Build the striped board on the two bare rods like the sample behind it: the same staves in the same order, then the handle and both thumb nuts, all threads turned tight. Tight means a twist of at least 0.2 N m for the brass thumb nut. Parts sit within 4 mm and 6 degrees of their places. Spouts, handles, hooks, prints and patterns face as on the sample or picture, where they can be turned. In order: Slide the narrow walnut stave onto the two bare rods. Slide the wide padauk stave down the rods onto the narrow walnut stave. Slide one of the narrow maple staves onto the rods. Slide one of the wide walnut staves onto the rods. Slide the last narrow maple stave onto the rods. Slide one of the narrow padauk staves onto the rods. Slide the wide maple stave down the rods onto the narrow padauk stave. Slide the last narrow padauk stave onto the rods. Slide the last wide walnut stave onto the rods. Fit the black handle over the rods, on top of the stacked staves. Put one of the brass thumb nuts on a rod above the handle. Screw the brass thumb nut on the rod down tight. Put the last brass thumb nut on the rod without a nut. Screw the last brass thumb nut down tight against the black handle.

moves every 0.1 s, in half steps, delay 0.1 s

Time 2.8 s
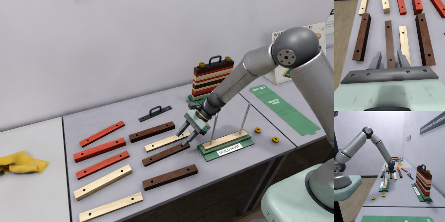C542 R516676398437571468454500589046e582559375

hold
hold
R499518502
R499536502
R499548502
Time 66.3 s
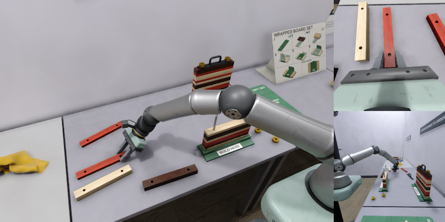C542 R452688386439571464450500586029e553597368

R500500500500500500490
R500500500500500500490
hold
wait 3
R500486500
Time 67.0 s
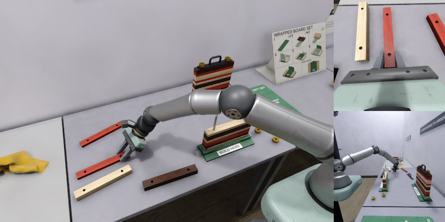C542 R452688386439571464450500586030e553597368

R502468501
R512444504e510460488
R523430506
R542424511
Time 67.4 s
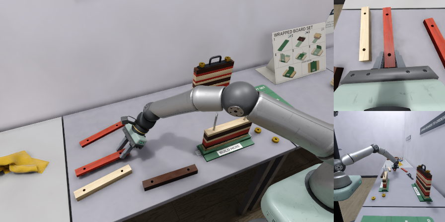C542 R454680387439571465450500586030e555589366

R563428521500502500500
R581440525
R589452524498502499500
R592460526498502499500
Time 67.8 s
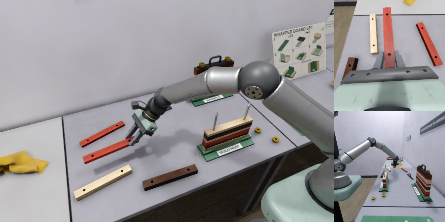C542 R466666390438571466451499587030e563575366

R594460528500502500500e552440499
R595462529500502500500e552444496
R595462529498502499500
R595462529498502499500
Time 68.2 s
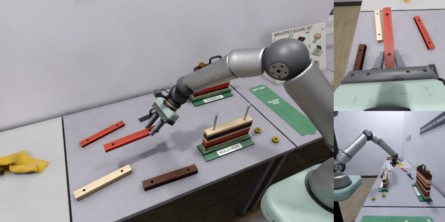C542 R489656397437571467453500588030e578558366

R595462526500502500500
R595462526500502500500
R595462526
R595462523498502499500
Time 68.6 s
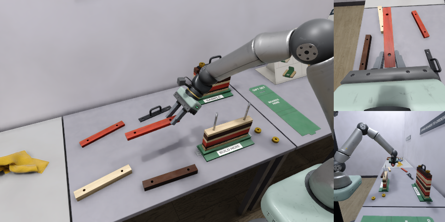C542 R510648403437570468454500589030e592548366

R598462523
R598464523500502500500e553470486
R596464522500502500500e550472484
R596464519500502500500
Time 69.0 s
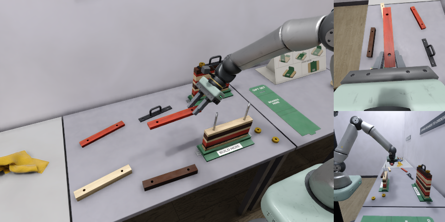C542 R529640407436570469456500590030e601543364

R597464520
R598466516498502499500
R598466513
R600466510500502500500
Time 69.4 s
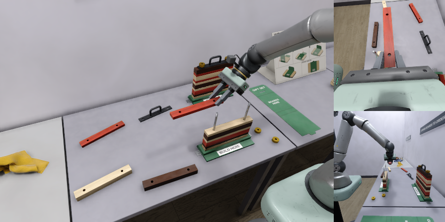C542 R553632411436570470458500591030e616536360

R601470505500504500500
R600478501
R592492498500502500500
R569516497
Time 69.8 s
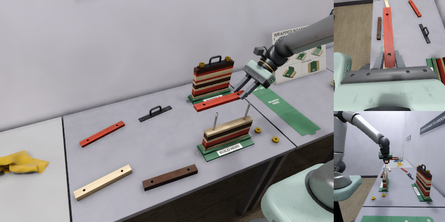C542 R572626412435570472460500591030e625534356

R542534499
R520534501
R507520501
R502508501
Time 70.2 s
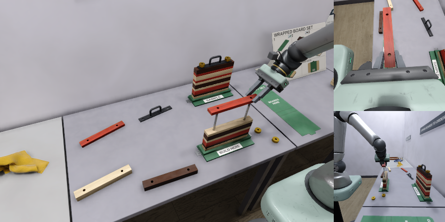C542 R583632412435570472460500592030e625534358

R499502502500502500500
hold
R501500498500500500500
R500500500
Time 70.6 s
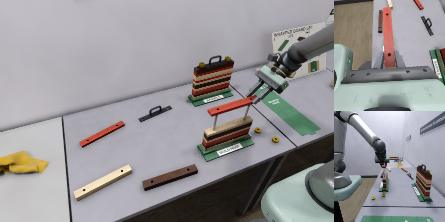C542 R583632412435571472461500592030e625534358

R500500500
R498502499503500500500
R498506499504500498500
R500508500504500498500
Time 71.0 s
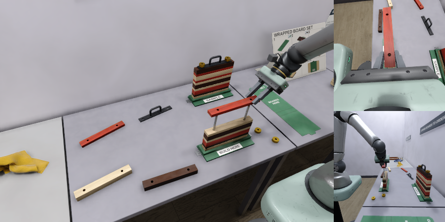C542 R583633412436572473461499592030e626534358

R500508500503500500500
R498508499503500500500
R498510499503500500500
R501510498503500500500
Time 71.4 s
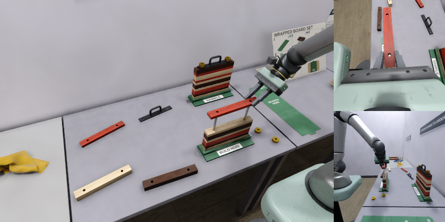C542 R583635412436573475461497592030e625534358

R501510498
R500510500
R500512500
R500510500
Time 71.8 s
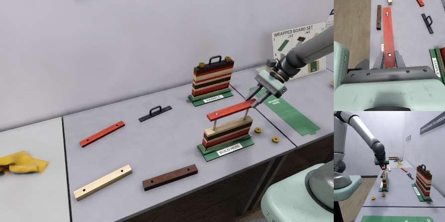C542 R583638412436573476461496592030e625534359

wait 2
R500500500
hold
R500502500
R500518500496500499500
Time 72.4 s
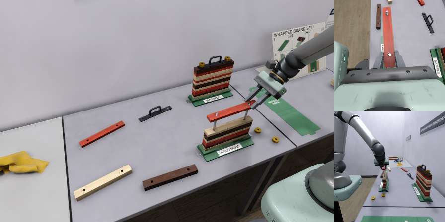C542 R583638412436573476461496592030e624534359

R502538501491500498500
R500552503493500499500e459522547
R500556503497500503500e461526548
R500556500
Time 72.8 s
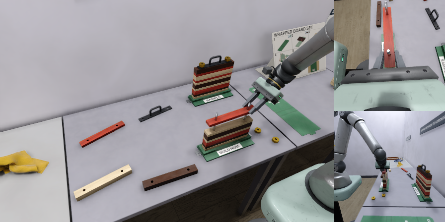C542 R583649412436572472460500592030e617539369

R502550501499500502500
R500536500
R500522500
hold
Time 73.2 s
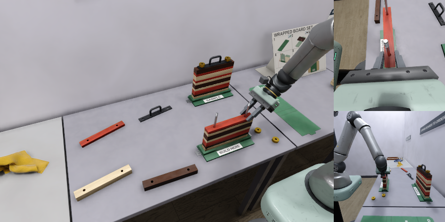C542 R583657412436571472460500592030e613543375

hold
hold
R500500500500500500517
hold
hold
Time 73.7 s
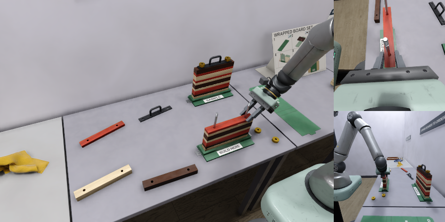C542 R583657412435571472460500592046e613543376

hold
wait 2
R500482500
R500460500
R500434500
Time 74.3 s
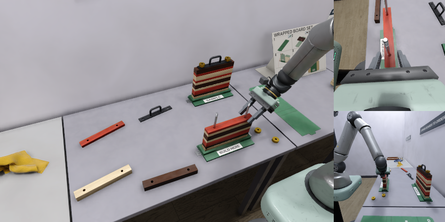C542 R583654412435571472460500592047e615541372

R497414500
R493400496
R489396494
R485396493
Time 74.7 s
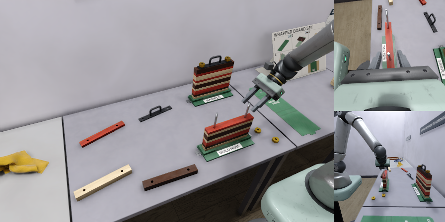C542 R582635412435571472460500592047e625534358

R476400491
R461416484499498502500
R447438477499496502500
R430476471500496500500
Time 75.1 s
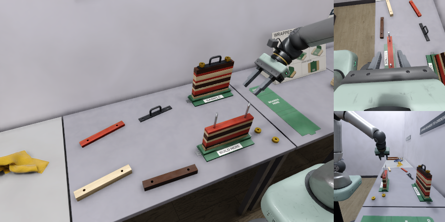C542 R576615409436571471460500592047e633531347

R417508466502496501500
R410526462500496503500
R408534464500496500500
R407538465500496500500
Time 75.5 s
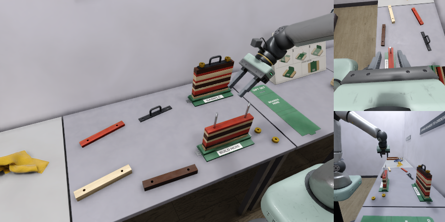C542 R557617401436571469457500590047e628532348

R406540467
R407544468500498500500
R409546467500498500500
R409546467500498500500e435518514
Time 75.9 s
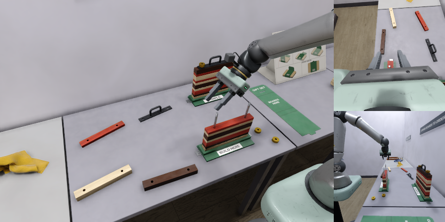C542 R537626394438571468454501589047e617534353

R409544469502498501500
R409546469502498501500
R409546469499498502500
R407546468499496502500
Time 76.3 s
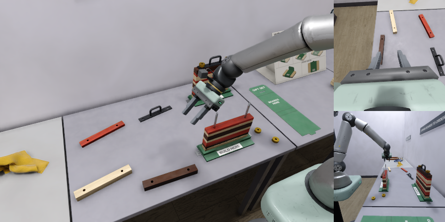C542 R516636386438571467453500588047e601540356

R409548469
R409548469502498501500
R409546469e429544501
R408546471500498500500
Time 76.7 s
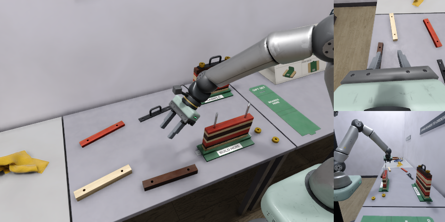C542 R496647379439571465451500587047e586549358

R409546469500496500500
R409546472
R410546471502498501500
R410550471502496501500
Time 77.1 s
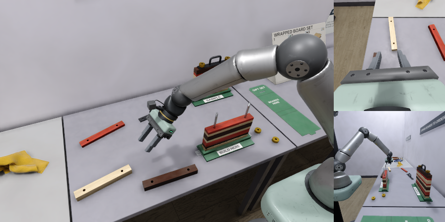C542 R478656373440571463449501586047e575558358

R415554472
R431558480
R452556486500498503500e458560497
R474542494e474540500
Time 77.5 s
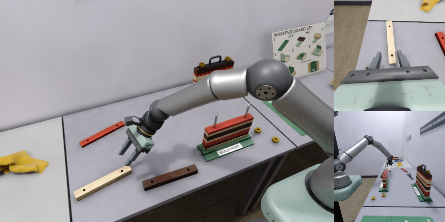C542 R459669366441571462447500585047e560576357

R491524498500500500500
R500508503
hold
hold
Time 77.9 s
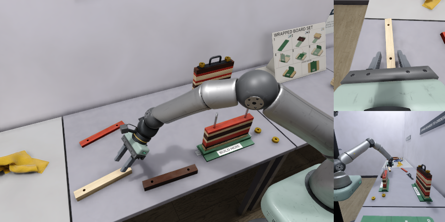C542 R457674365441571462446500584047e558579358

hold
R500518503
R500536503
R499548502
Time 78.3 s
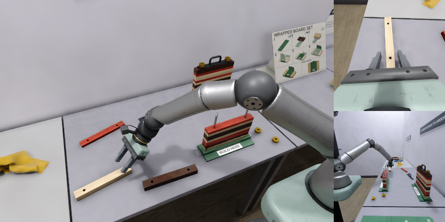C542 R457677366441571462446500584047e558579358

R500546500
R500538500
R500524500
R500512500
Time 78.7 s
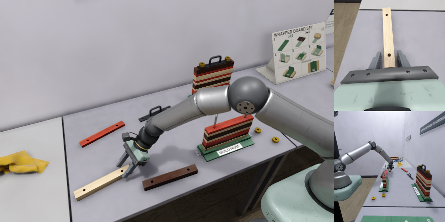C542 R457686366441571462446500584047e555586361

hold
hold
hold
R500500500500500500460
R500500500500500500460
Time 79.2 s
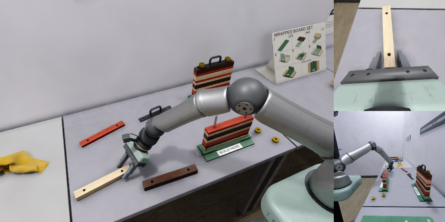C542 R457686366440571462446500584046e555586361

R500500500500500500468
hold
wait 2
R503484500
R504464501
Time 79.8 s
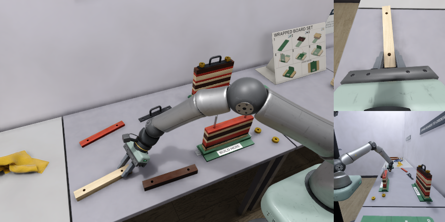C542 R457686366440571462446500584030e555586361

R511440506
R523426513500502500500
R541418523
R559424532499502502500e548430498
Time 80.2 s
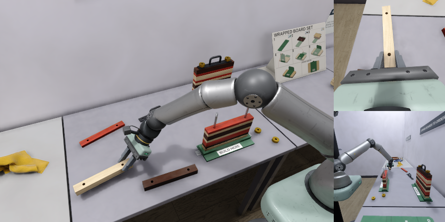C542 R460675367440571463447500585030e559577359

R574436540499504502500
R580446542
R583452544500502500500
R584456546498504499500
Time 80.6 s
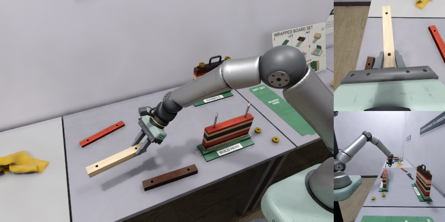C542 R477659377439571464449499586030e574559361

R585456544
R585456544500502500500
R585456544500502500500
R587456542500504500500e556464494
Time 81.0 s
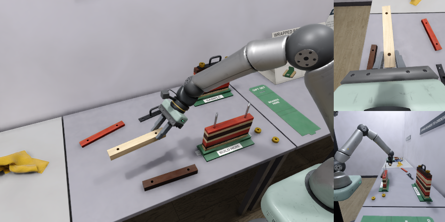C542 R496649387438571466451500587030e588549362

R587456542e555466493
R588458541500502500500e555468496
R591460541500504500500e555470496
R590462538e555474493
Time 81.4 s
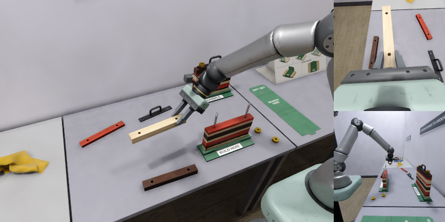C542 R513641395438571467453500588030e597543361

R592462536500502500500
R593464535498504499500
R596466532
R597468530499502502500
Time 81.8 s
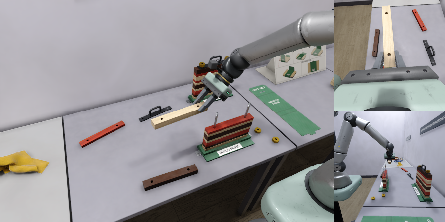C542 R536631404437571469456500590030e612537358

R598468529499504502500
R599472524500504500500
R600476520500504500500
R601480515500504500500
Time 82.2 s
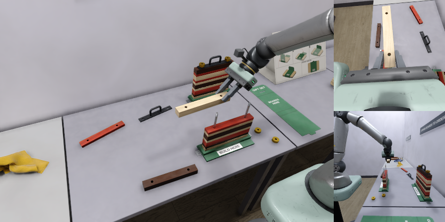C542 R558625410436571471458500591030e623534355

R602488511500504500500
R596502509500504500500
R570524506
R544540503
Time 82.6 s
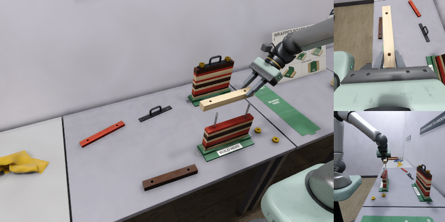C542 R579624412435571473461499592030e629533354

R522536502
R507520501
R500508500
hold
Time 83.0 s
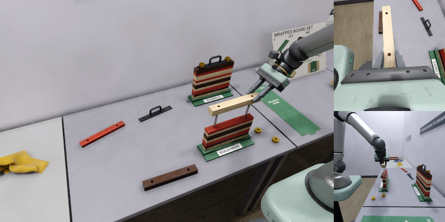C542 R583630412435571473461500592030e627533357

R500500500
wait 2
R500500500500502500500
R500502500503502500500
R500506500
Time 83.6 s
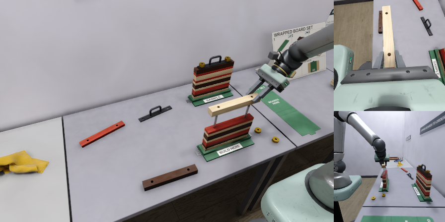C542 R583631412435571473462500592030e628533356

R498508499503500500500
R498508499503500500500
R500506497506500499500
R500508500
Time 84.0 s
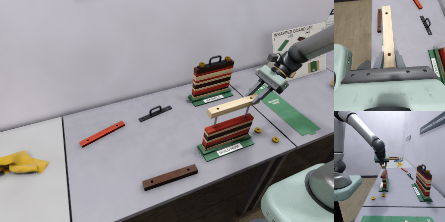C542 R583632412435572475462497592030e628533356

R501510498
R500512500
R500510500
R500510500
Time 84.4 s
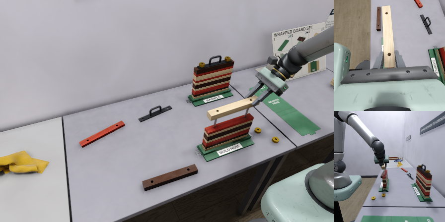C542 R583635412436573476462496592030e627533357

R500508500
R500504500
R500502500
hold
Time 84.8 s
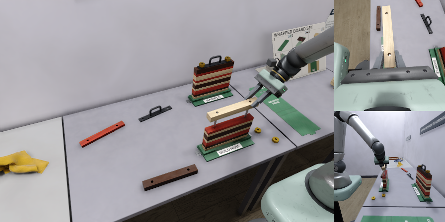C542 R583636412436573476462496592030e626534358

hold
R500522500494500501500
R502548501492500501500e462518544
R500562503493500502500
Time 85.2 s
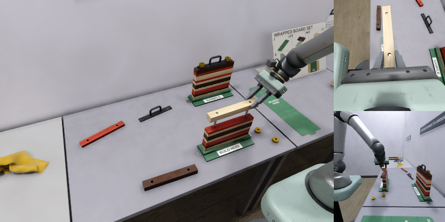C542 R583640412435572475462498592030e622536363

R500560503
R500544503499500502500
R500528500
R501512498
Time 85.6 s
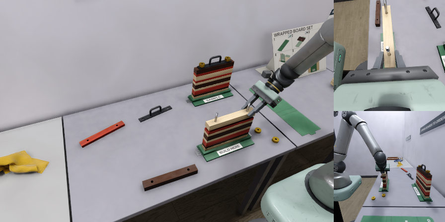C542 R583650412435571473462500592030e617539370

hold
hold
R500500500500500500516
hold
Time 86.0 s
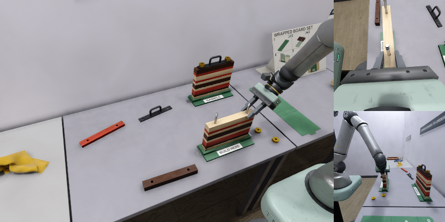C542 R583652412435571473462500592032e616540371

hold
hold
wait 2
R500484500
R499466502
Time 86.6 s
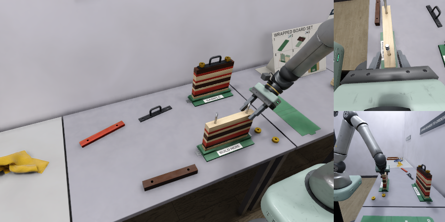C542 R583651412435571473462500592046e617539370

R497442500
R494422501
R488406498500502500500
R480402499500504500500
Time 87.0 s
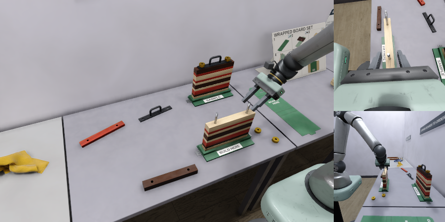C542 R582635412435571473462500593046e625534359

R463414498499506502500
R447434498499508502500
R427470497500510500500
R413502499502512501500
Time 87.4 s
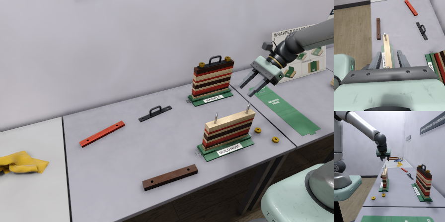C542 R571620412433571477468500595046e630532350

R404522504500514500500
R401530507499514502500
R399534510500514503500
R399536513502514501500
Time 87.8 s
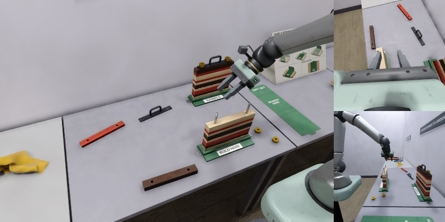C542 R549626413431570484478501597046e621534355

R401538514500512500500
R401540517500512500500e430524525
R402542518502512501500
R402540516502512501500
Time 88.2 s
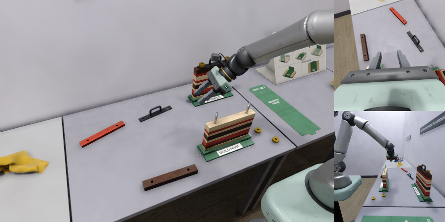C542 R527634416430570490486500599046e607539360

R402540518502512501500
R401540520502512501500
R401542520500512500500
R404542520500512500500
